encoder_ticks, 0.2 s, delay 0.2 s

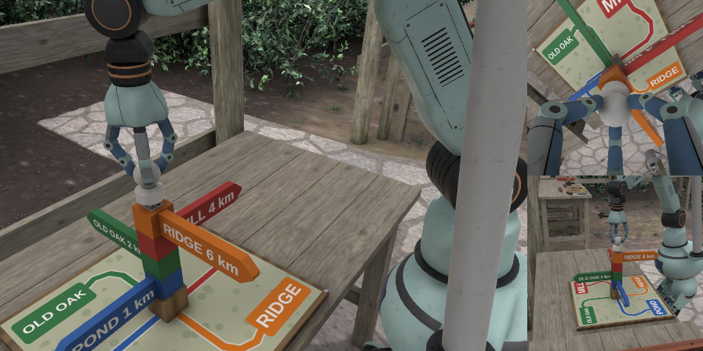R joints -38 18 85 -5 71 -166, 402 305 1089, -1 1 -100, -91 -42 1, 35, tips 0 -25 146, 22 13 146, -22 13 146. Torso joints 255. Base. Camera -99 651 1434, 51 -68 -52, -80 -60 1
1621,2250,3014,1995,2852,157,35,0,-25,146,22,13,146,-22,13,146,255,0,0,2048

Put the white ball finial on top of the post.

1624,2252,3024,1994,2838,157,20,0,-6,137,-4,-2,131,5,-3,131,255,0,0,2048
